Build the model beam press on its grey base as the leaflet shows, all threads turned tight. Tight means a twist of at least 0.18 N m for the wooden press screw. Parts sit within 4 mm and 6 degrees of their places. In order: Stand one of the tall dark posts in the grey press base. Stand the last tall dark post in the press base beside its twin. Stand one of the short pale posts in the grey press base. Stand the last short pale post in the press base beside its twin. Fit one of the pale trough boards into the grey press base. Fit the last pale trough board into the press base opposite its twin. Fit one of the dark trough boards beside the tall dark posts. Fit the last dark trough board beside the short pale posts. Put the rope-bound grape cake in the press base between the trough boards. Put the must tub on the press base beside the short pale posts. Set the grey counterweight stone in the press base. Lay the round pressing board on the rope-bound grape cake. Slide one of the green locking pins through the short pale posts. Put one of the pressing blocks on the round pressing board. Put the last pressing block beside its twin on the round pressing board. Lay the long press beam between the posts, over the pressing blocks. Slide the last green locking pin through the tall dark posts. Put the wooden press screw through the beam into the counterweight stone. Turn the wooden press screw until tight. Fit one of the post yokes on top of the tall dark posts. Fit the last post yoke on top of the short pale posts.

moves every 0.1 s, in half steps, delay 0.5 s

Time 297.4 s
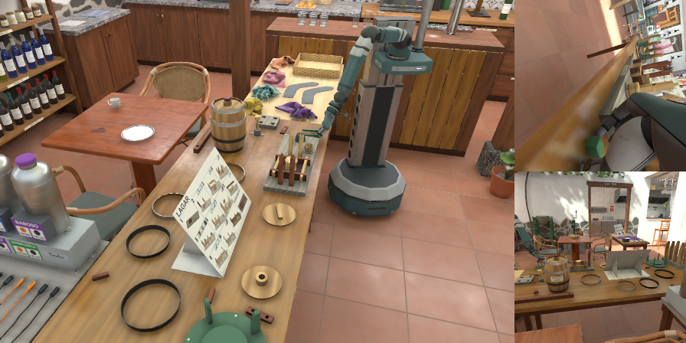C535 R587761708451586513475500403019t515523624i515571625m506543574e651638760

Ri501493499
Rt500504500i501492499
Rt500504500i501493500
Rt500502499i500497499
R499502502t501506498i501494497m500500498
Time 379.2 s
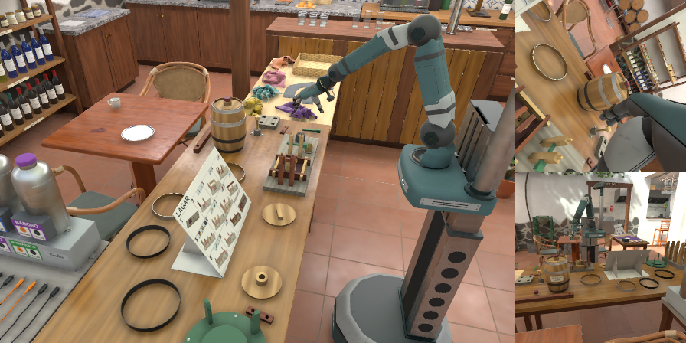C535 R558682626511594532405500532096t515488623i521604625m504607625e633580555

B554500500
R498500501 B560500500
B564500501
B567500501
B567500501
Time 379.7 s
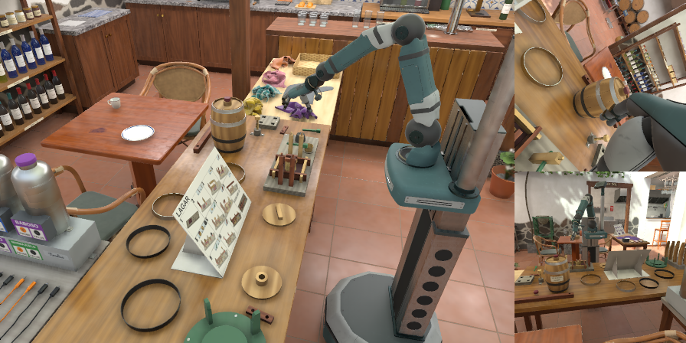C535 R541682629511594532405500532096t515488623i521604625m504607625e616580557

B566500501
B563500501
B559500500
B553500500
B546500500
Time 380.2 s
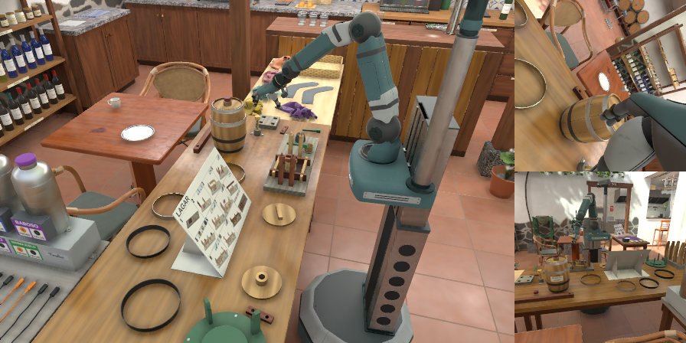C535 R506682635511594532405501532096t515488623i521604625m504607625e581580563

B537500501
B528500500
R502498499 B518500500
B508500501
B501500510
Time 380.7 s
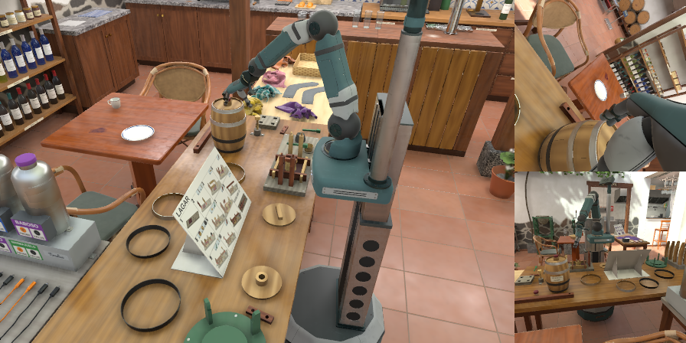C535 R475682640511594532405501532096t515488623i521604625m504607625e551580569

B499500526
B500500540
R497500497500500500500 B500500544
B500500536
B500500519
